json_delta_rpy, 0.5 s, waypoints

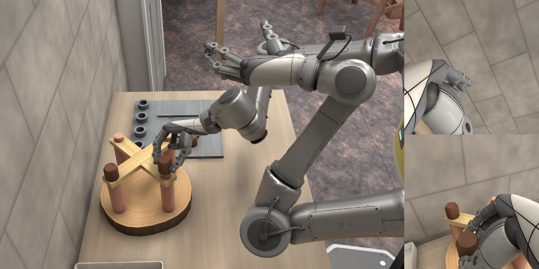R 714 69 235, 31 54 -78, 88 -48 2, 30, tips 14 25 134, 25 71 135, 6 71 135, -11 47 60. L 552 53 605, 57 -82 11, -81 -53 24, 104, tips 9 10 133, 25 -112 135, 6 -113 135, -11 -113 131. Camera 514 772 1024, 11 -72 -69, -99 -15 0

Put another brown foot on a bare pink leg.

{"right": {"position": {"x": 0.4, "y": -0.5, "z": -3.0}, "rotation": {"roll": 0.2, "pitch": -0.2, "yaw": 0.1}, "grip": 0.14, "thumb": {"thumb_x": 0.0, "thumb_y": 15.0, "thumb_z": -3.0}, "index": {"index_x": -1.0, "index_y": -6.0, "index_z": -1.0}, "middle": {"middle_x": 0.0, "middle_y": -8.0, "middle_z": -3.0}, "ring": {"ring_x": 0.0, "ring_y": 0.1, "ring_z": 0.0}}, "left": {"position": {"x": -0.1, "y": -0.6, "z": 0.1}, "rotation": {"roll": 0.1, "pitch": 0.0, "yaw": 0.0}}}
